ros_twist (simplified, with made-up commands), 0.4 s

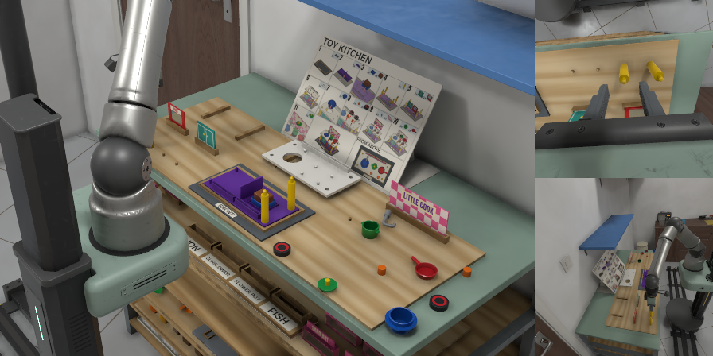R 362 452 134, 0 0 -100, -1 100 0, 44. Base. Camera -540 -1153 1094, 53 65 -55, 77 -64 0

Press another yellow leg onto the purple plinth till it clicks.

twist: {linear: {x: 0.003, y: 0.001, z: -0.015}, angular: {x: -0.01, y: 0.00, z: 0.00}}
gripper: {position: 0.040}
cmd_vel: {linear: {x: 0.000, y: 0.000}, angular: {z: 0.000}}
